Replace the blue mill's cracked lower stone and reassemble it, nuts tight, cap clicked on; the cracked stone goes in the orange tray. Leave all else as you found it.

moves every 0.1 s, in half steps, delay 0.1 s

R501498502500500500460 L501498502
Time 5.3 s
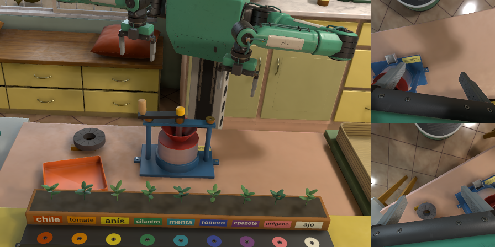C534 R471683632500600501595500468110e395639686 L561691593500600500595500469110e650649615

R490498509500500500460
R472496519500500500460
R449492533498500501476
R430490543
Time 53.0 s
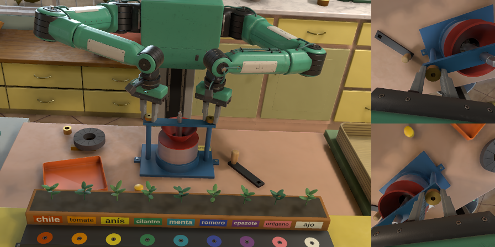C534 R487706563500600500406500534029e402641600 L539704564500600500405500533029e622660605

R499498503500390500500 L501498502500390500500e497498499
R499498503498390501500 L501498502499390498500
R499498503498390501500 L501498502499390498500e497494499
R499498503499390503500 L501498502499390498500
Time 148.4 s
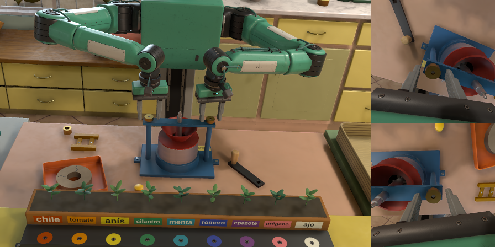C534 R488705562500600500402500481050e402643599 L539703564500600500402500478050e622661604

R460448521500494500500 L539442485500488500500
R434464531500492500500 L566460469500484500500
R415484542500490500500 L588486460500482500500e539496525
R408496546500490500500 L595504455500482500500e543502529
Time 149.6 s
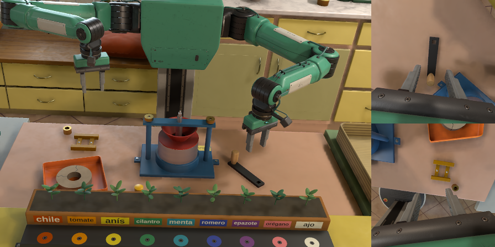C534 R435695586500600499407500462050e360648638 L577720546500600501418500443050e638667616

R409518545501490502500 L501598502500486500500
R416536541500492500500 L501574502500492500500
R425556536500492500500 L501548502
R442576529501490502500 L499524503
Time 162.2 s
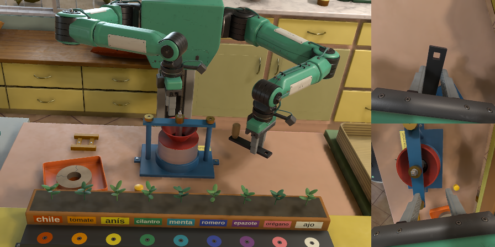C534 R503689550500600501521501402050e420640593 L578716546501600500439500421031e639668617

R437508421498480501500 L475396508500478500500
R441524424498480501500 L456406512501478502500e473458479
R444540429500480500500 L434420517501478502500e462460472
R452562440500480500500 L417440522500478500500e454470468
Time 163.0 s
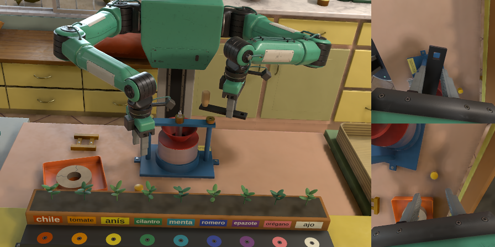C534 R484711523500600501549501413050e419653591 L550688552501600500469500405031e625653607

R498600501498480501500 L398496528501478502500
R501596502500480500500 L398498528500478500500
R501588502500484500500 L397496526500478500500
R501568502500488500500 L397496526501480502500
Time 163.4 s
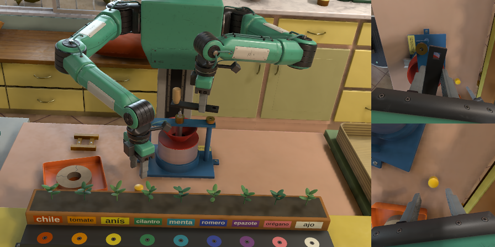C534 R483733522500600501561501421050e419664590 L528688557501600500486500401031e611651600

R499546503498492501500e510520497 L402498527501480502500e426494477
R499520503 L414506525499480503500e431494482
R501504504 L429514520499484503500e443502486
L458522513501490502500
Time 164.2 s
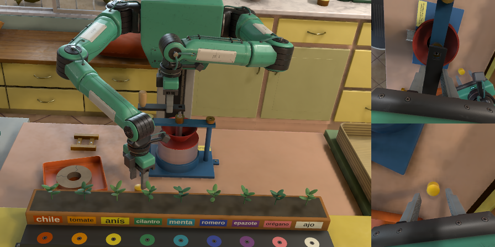C534 R483742522500600500565500424050e420669590 L504693563500600501505501400031e590652593

hold
hold
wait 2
R503496503 L501496502
hold
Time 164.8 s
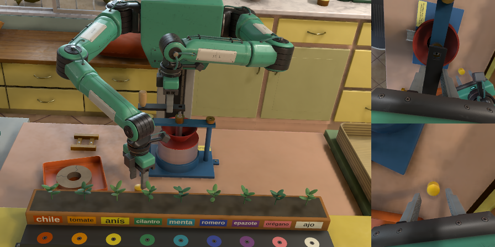C534 R483742522500600500564500424050e420669590 L504693563500600500505500400031e590652593

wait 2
L501498502
L501500502
L501502504
L501504504
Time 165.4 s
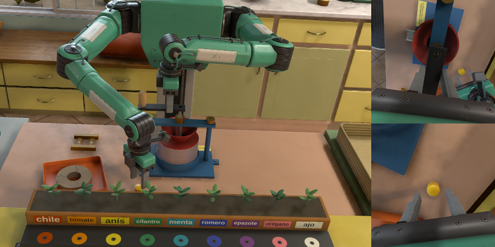C534 R483741522500600500564500424050e420669590 L504694563500600500505500400031e590652593

L501506502
L501508502
L501508502
L501506504
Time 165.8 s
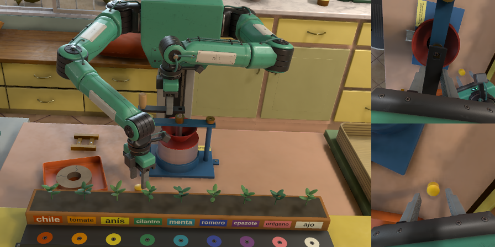C534 R483741522500600500564500424050e420669590 L504696563500600500505500400031e590653593

L501506504
L501506502
L501508502
L501508502
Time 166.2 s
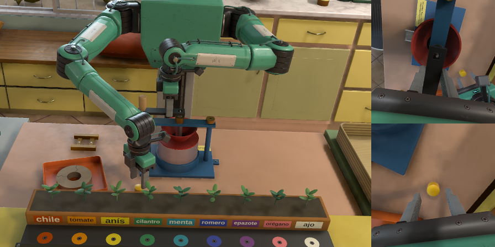C534 R483741522500600500564500424050e420669590 L504698563500600500505500400031e591655593

L501506502
L501506502
L501504504
hold
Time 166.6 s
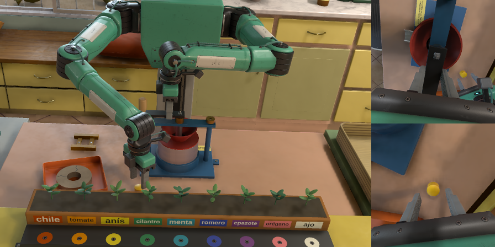C534 R483741522500600500564500424050e420669590 L504700563500600500505500400031e591656593

hold
R503510501
R503520501 L501500502498500501520
R501526502
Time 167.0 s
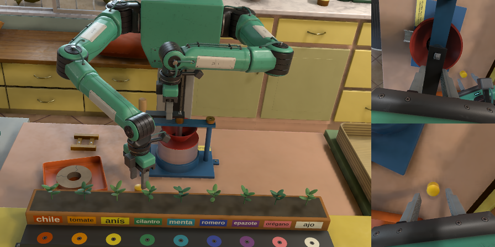C534 R483742522500600500564500424050e420669590 L504700563501600500504500400031e591656593

R501528502499500498500
R501526502
R501520502
R501510502
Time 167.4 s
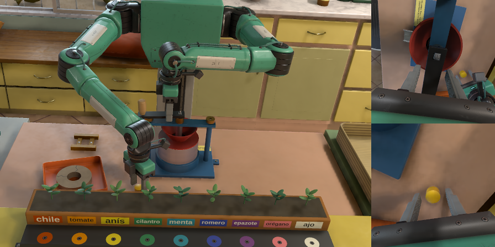C534 R483749522501600500564500423050e421673590 L504701563500600499505499400051e591656593

R501504502
hold
hold
R501498504500500500460
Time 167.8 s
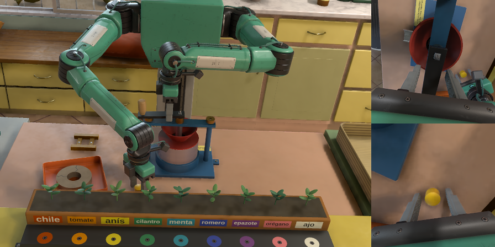C534 R483751522501600500564500424050e421674590 L504701563500600499505499400051e591656593

R501498504500500500460
R501498502500500500460
R501496502500500500472
R501494502 L501494502
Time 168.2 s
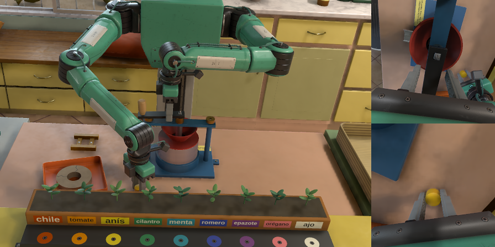C534 R483751522501600500564500424028e421674590 L504701563500600500505499400051e591656593

R501478502500498500500 L501476502
R501458502500494500500 L504456505
R501430502500486500500 L518440511
R501410502500480500500 L540436519e535468512
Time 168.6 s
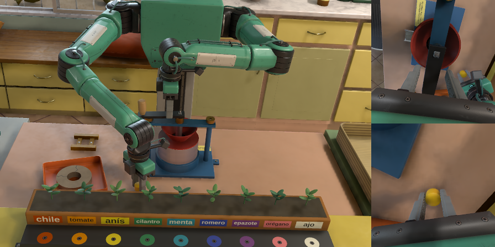C534 R484746522501600500566500425028e421672590 L504696563500600500505500400051e591654593

R501398504501476502500 L568450531e565476519
R501394504501474502500 L590470541e581492525
R501394504500474500500 L602480543e592500532
R501396504500474500500 L602484545e594496540
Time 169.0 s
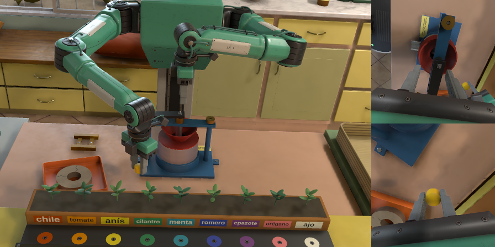C534 R483728522500600500577500436028e419661590 L514686568500600499504499400051e604649598

R507396510500472500500 L600486546502500499500e598478551
R513400521500472500500 L601486548e596480558
R525408538500474500500 L601486548e590494560
R535420552500474500500 L600486546
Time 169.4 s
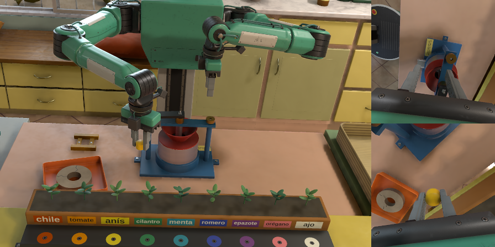C534 R485703524500600500589500455028e418651591 L539683578500600499504499400051e625645609

R548438565500474500500 L598486545
R555458575500474500500 L592486540
R557476581500474500500 L571488532
R559488582500474500500 L547492523
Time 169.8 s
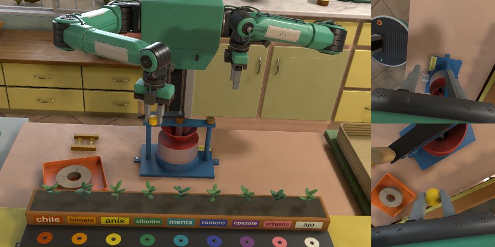C534 R495690538500600500596500473028e419644592 L560680588500600499504499400051e643647623

R559496582502474499500 L523496512
R557502583502474499500e522492495
R550510572500476500500
R540516561500480500500
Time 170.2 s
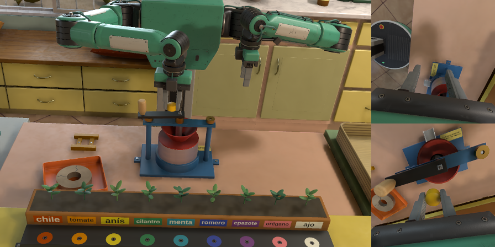C534 R508689555500600500600500493028e422642592 L567679591500600500504500400051e648648629

R524522536502488499500
R509524514502494499500
R499516503
R496506501
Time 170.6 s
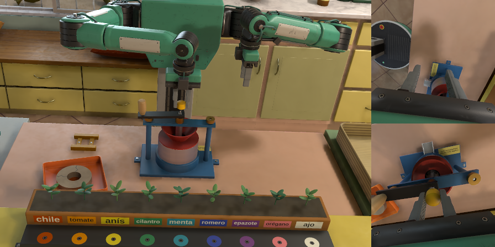C534 R514693564500600500600500503028e424644591 L567679591500600500504500400051e648648629

hold
hold
hold
hold
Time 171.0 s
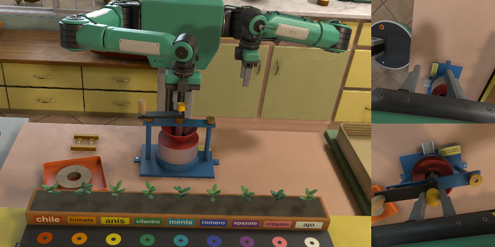C534 R514694564500600501600500504028e424644591 L567679591500600500504500400051e648648629

R496498501 L497498503
L495498504
R497498503 L494498502
R497498503
hold
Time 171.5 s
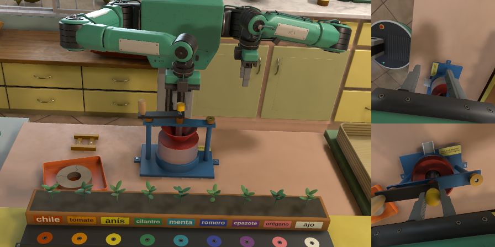C534 R513694564500600501600500504028e424644591 L566679591500600500504500400051e648648628

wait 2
R499500503497500499500
R499504503
R499508503
R499510503
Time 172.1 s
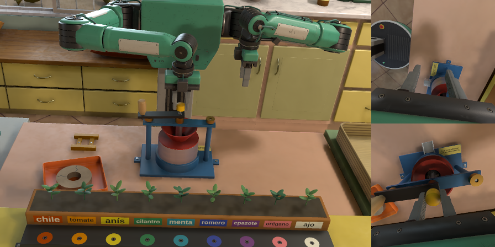C534 R513695564500600500600500504028e423644591 L566679591500600500504500400051e648648628

R499510503
R499508503
R497508503
R498508501
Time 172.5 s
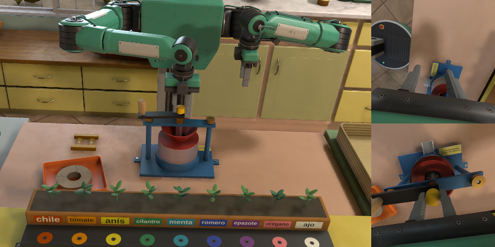C534 R513697564500600500600500504028e423646591 L566679591500600500504500400051e648648628

R498504501
hold
hold
R499502503
R499508503
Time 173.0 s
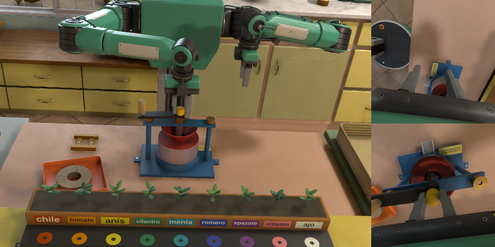C534 R513699564500600500600500504028e423646591 L566679591500600500504500400051e648648628

R499510503
R498516501
R498520501
R498522501
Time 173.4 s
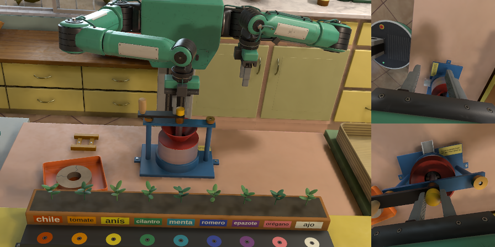C534 R513699564501600500600499504028e423647591 L566679591500600500504500400051e648648628

hold
R498524501
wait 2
R498516501 L498498501
R498508501
R498500501
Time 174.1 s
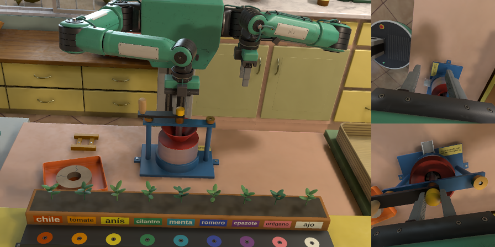C534 R513699564500600500600500504028e423647590 L566679591500600500504500400051e648648628

R498494501
hold
R499494503
R499494503
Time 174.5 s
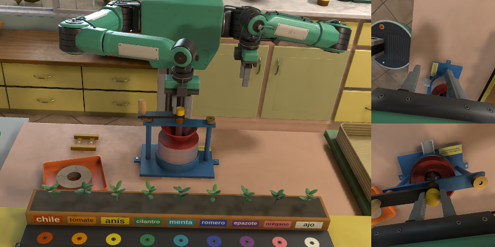C534 R513699564500600500600500504028e423647591 L566679591500600500504500400051e648648628

hold
hold
R499498503
R499502503
hold
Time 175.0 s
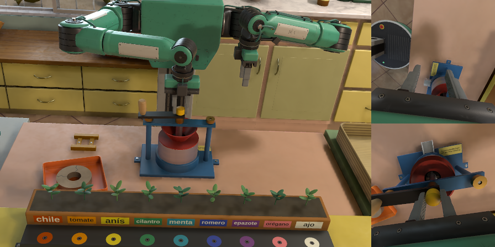C534 R513699564500600500600500504028e423646591 L566679591500600500504500400051e648648628

R498502501500500500522
hold
hold
hold
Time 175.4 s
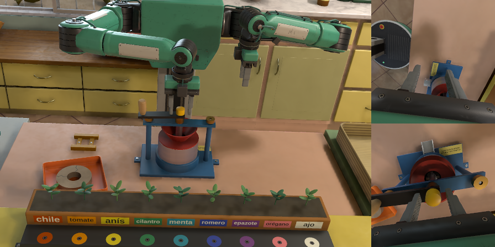C534 R513699564500600500600500504050e423647590 L566679591500600500504500400051e648648628

R497494503
R497478503
R497458503
R494434506
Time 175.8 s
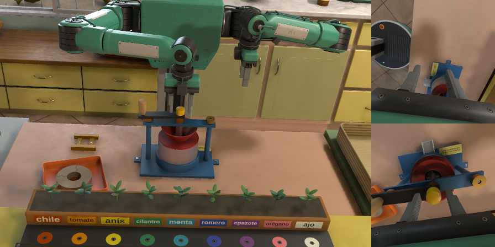C534 R513696564500600500600500504050e423646591 L566679591500600500504500400051e648648628

R484418509
R460430519e470466518
R434456529e443478524
R413478536
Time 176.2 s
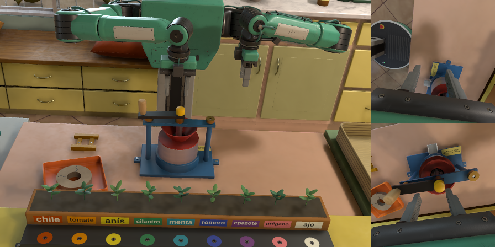C534 R508682566500600500600500504050e420639593 L567679591500600500504500400051e648648628

R404492541
R401500544
R401500544
R401500544e414512552
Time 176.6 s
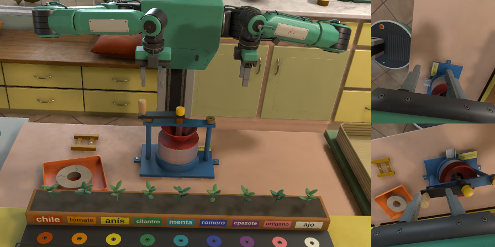C534 R489680573501600499600499504050e401639601 L566679591500600500504500400051e648648628

R402500543e416512558
R404500541e422516560
R410500539e429514562
R430500530501500502500
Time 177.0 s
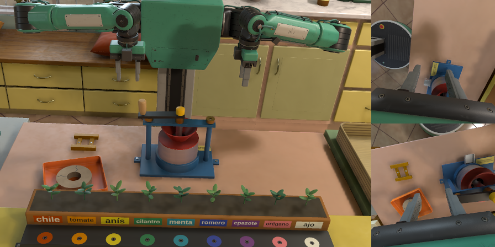C534 R466680583501600500600499504050e381642614 L566679591500600500504500400051e648648628

R454500521
R480498510
hold
hold
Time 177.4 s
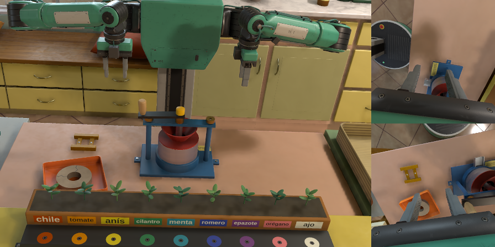C534 R457680586500600500600500504050e373644622 L566679591500600500504500400051e648648628

R501500502
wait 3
R501500504
hold
R501498502
hold
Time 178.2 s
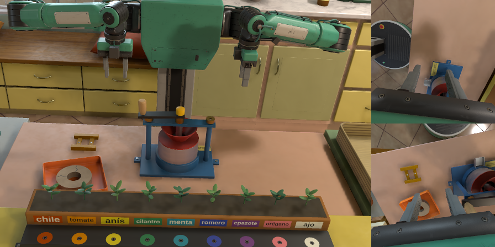C534 R457681587500600500600500504050e373644622 L566679591500600500504500400051e648648628

hold
R520498496
R540498487
R566498475
R585498465
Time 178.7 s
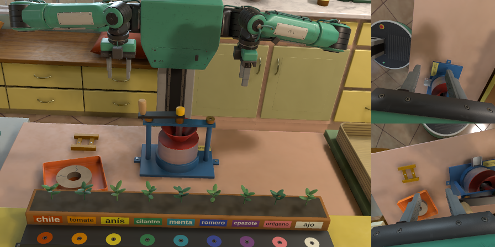C534 R460681586500600500600500504050e376643619 L566679591500600500504500400051e648648628

R597498461e584484434
R599498462e588484439
R597496463499500498500e591488444
R597496461e593490450
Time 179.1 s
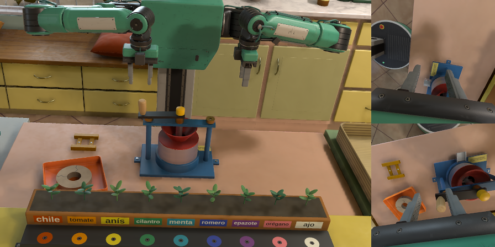C534 R479681578499600500600501504050e393640605 L566679591500600500504500400051e648648628

R597500461e595492455
R595504462e594498460
R588518466e586506467
R573534471
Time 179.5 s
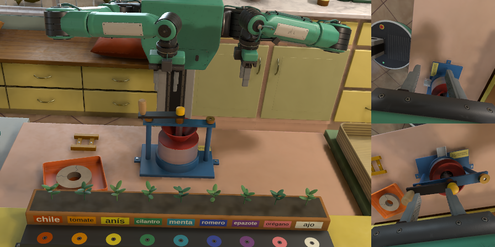C534 R500681569500600501600500504050e414638595 L566679591500600500504500400051e648648628

R541542483
R515538493
R500522500
hold
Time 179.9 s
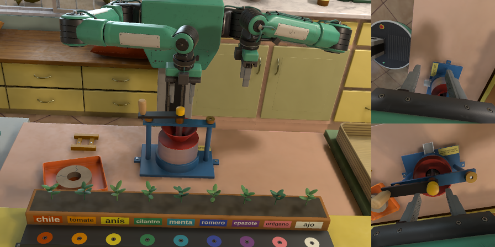C534 R514689564500600500600500504050e424641591 L566679591500600500504500400051e648648628

hold
hold
hold
hold
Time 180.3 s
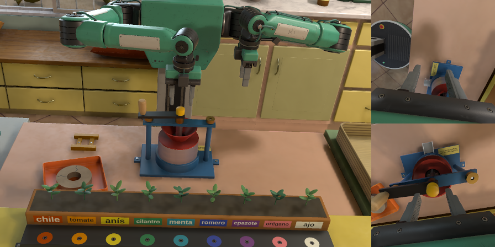C534 R514690564500600500600500504050e424642591 L566679591500600500504500400051e648648628

R497496503
hold
R496498501
hold
hold
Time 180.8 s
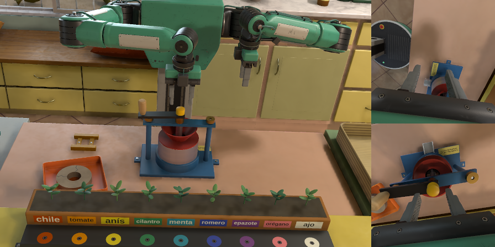C534 R513690564500600500600500504050e424642591 L566679591500600500504500400051e648648628

R499518503
R499536503
R499538503
R496528501
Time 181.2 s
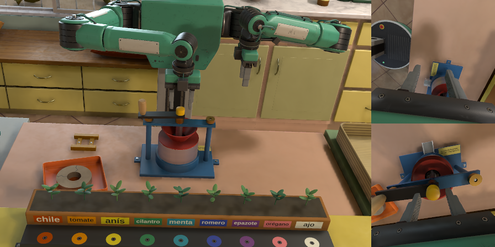C534 R513695564500600500600500504050e424644591 L566679591500600500504500400051e648648628

R496516501
R499506503
hold
R499500503
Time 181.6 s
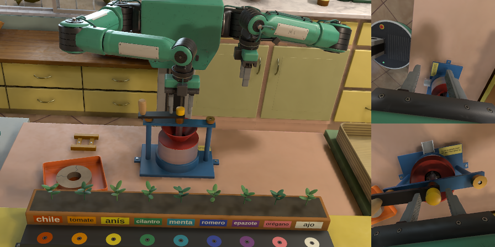C534 R513698564500600500600500504050e423646591 L566679591500600500504500400051e648648628

R498500501500500500460
R496498501500500500460
R497498503500500500460
R499498503500500500490
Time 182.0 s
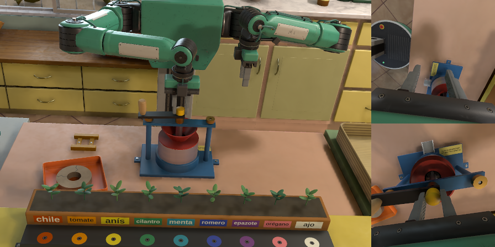C534 R513698564500600500600500504028e423646591 L566679591500600500504500400051e648648628

R499496503500500500490
R499490503500500500490
R499484503
R499480503
R499480503
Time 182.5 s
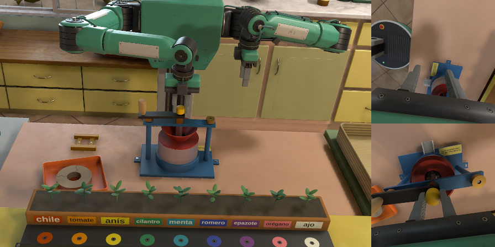C534 R513697564500600500600500504028e424646591 L566679591500600500504500400051e648648628

R499480503
R497482503
R497488503
hold
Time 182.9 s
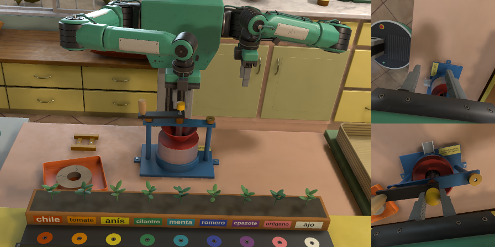C534 R513693564500600500600500504028e424644591 L566679591500600500504500400051e648648628

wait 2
R498500501
R498502501
R498506501
R499508503
